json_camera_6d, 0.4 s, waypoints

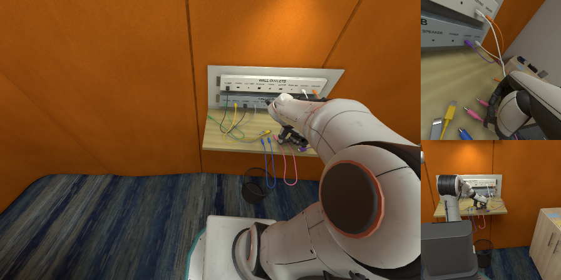R 385 15 709, 2 63 77, 98 -18 11, 0, tips 24 54 154, 26 75 156, 10 62 97, -14 58 86, -31 57 78. Base. Camera 1418, 0 -67 -74
{"arm": {"position": [0.385, 0.015, 0.709], "rotation": [-0.207, -0.754, 0.623, 0.978, -0.176, 0.113], "gripper": 0.000, "thumb": [0.024, 0.054, 0.154], "index": [0.026, 0.075, 0.156], "middle": [0.010, 0.062, 0.097], "ring": [-0.014, 0.058, 0.086], "little": [-0.031, 0.057, 0.078]}, "base": [0.000, 0.000, 0.000]}

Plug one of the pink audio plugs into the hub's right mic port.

{"arm": {"position": [0.376, -0.029, 0.707], "rotation": [0.001, -0.829, 0.559, 1.000, -0.009, -0.015], "gripper": 0.000, "thumb": [0.025, 0.058, 0.153], "index": [0.027, 0.072, 0.155], "middle": [0.009, 0.062, 0.096], "ring": [-0.014, 0.059, 0.085], "little": [-0.030, 0.057, 0.077]}, "base": [0.000, 0.000, 0.000]}
